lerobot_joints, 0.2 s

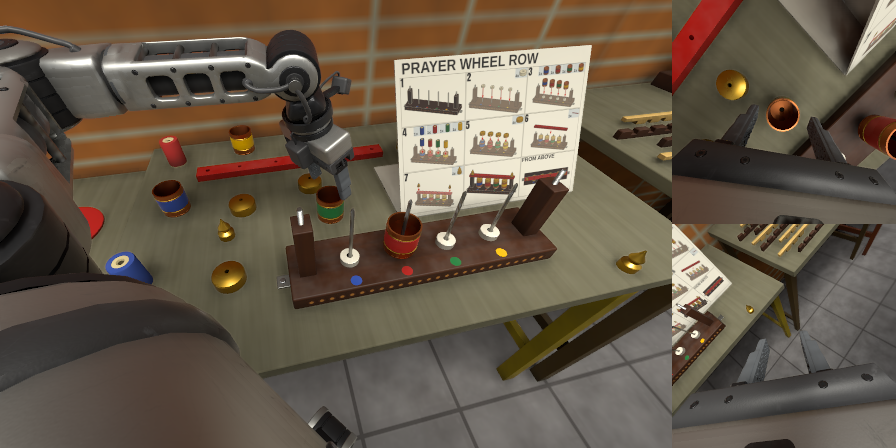R joints 84 93 -57 130 -95 71 32, 413 -339 1017, 70 10 -71, 15 -99 0, 43. L joints 85 76 -85 119 -100 78 35, 420 315 845, 26 -4 -96, -16 -99 0, 69. Torso joints 296. Base. Head 38 47. Camera 103 50 1169, 54 43 -73, 62 -78 0
{"right_j1.pos": 84.1, "right_j2.pos": 93.2, "right_j3.pos": -57.0, "right_j4.pos": 130.3, "right_j5.pos": -94.8, "right_j6.pos": 71.2, "right_j7.pos": 31.7, "right_grip.pos": 40, "left_j1.pos": 84.8, "left_j2.pos": 75.7, "left_j3.pos": -84.9, "left_j4.pos": 119.1, "left_j5.pos": -100.0, "left_j6.pos": 78.3, "left_j7.pos": 35.1, "left_grip.pos": 63, "t1.pos": 295.7, "forward.pos": 0.0, "left.pos": 0.0, "turn_left.pos": 0.0, "pan.pos": 38.3, "tilt.pos": 46.5}

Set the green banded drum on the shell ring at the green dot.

{"right_j1.pos": 83.9, "right_j2.pos": 93.4, "right_j3.pos": -57.2, "right_j4.pos": 130.4, "right_j5.pos": -95.0, "right_j6.pos": 70.9, "right_j7.pos": 31.7, "right_grip.pos": 40, "left_j1.pos": 84.4, "left_j2.pos": 75.6, "left_j3.pos": -88.3, "left_j4.pos": 118.9, "left_j5.pos": -102.1, "left_j6.pos": 75.0, "left_j7.pos": 35.6, "left_grip.pos": 63, "t1.pos": 297.4, "forward.pos": 0.0, "left.pos": 0.0, "turn_left.pos": 0.0, "pan.pos": 38.3, "tilt.pos": 46.5}
